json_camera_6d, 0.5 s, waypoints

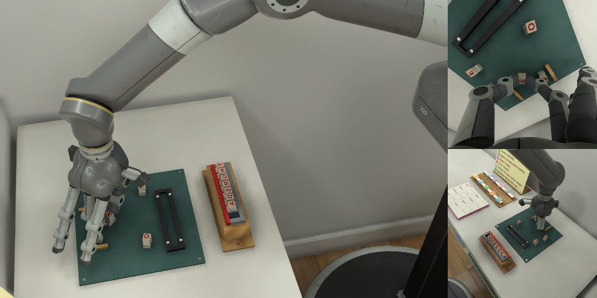R -230 126 1217, -2 72 70, -46 61 -64, 9, tips 0 -18 175, 30 114 166, 0 14 177, -30 115 165. Camera 1001, 1 -70 -72
{"arm": {"position": [-0.230, 0.126, 1.217], "rotation": [0.887, 0.335, -0.317, -0.460, 0.612, -0.643], "gripper": 0.009, "thumb": [0.000, -0.018, 0.175], "index": [0.030, 0.114, 0.166], "middle": [0.000, 0.014, 0.177], "ring": [-0.030, 0.115, 0.165]}}

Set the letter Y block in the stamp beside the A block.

{"arm": {"position": [-0.190, 0.088, 1.173], "rotation": [0.814, 0.423, -0.399, -0.581, 0.557, -0.594], "gripper": 0.000, "thumb": [0.000, -0.008, 0.171], "index": [0.030, 0.103, 0.173], "middle": [0.000, 0.000, 0.171], "ring": [-0.030, 0.101, 0.173]}}
